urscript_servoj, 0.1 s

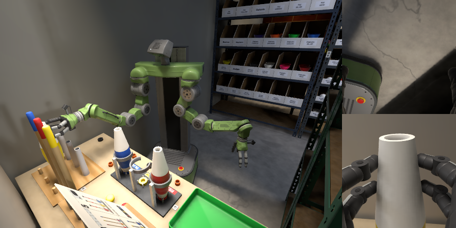R joints 13 4 70 59 10 -49 105, 746 -355 929, 97 -25 0, -25 -97 0, 37, tips 18 -27 145, 18 26 145, -18 32 146, -18 -33 146. L joints 74 -28 81 54 129 137 -106, 187 561 513, 0 0 -100, 94 33 0, 126, tips 18 74 147, 18 -74 147, -18 -74 147, -18 74 147. Torso joints 345. Base. Camera 1194 445 1341, -84 -31 -45, -32 95 -5
servoj([0.2196, 0.0709, 1.2139, 1.0290, 0.1745, -0.8614, 1.8363]) # right
rq_move(180) # right
set_thumb([0.018, -0.027, 0.145]) # right
set_index([0.018, 0.026, 0.145]) # right
set_middle([-0.018, 0.032, 0.146]) # right
set_ring([-0.018, -0.033, 0.146]) # right
servoj([1.2891, -0.4926, 1.4186, 0.9414, 2.2483, 2.3831, -1.8524]) # left
rq_move(0) # left
set_thumb([0.018, 0.074, 0.147]) # left
set_index([0.018, -0.074, 0.147]) # left
set_middle([-0.018, -0.074, 0.147]) # left
set_ring([-0.018, 0.074, 0.147]) # left
set_torso([0.345])
set_base([0.000, 0.000, 0.0000])

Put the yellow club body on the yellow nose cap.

servoj([0.1342, 0.0402, 1.2511, 1.0576, 0.1543, -0.9054, 1.8706]) # right
rq_move(210) # right
set_thumb([0.018, 0.002, 0.132]) # right
set_index([0.018, -0.016, 0.122]) # right
set_middle([-0.018, -0.017, 0.121]) # right
set_ring([-0.018, 0.017, 0.120]) # right
